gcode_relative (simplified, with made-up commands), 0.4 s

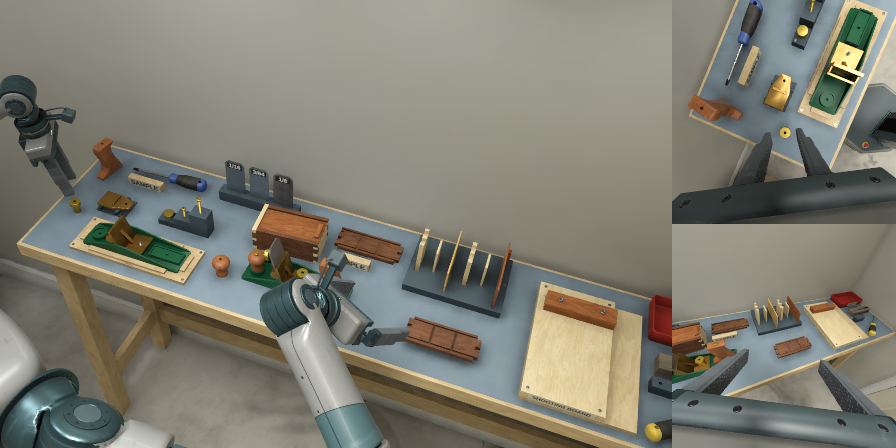R 565 -413 237, 73 -15 -67, -21 -98 0, 128. L 525 421 95, 13 -10 -99, -67 -74 -2, 44. Base. Camera -80 -747 1200, 58 38 -72, 59 -81 4

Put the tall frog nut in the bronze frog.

T1 G91 G1 X0.0 Y-0.4 Z-0.1
T2 G91 G1 X0.3 Y-0.5 Z-13.7 A3.4 B4.2 C-0.5 S44.2
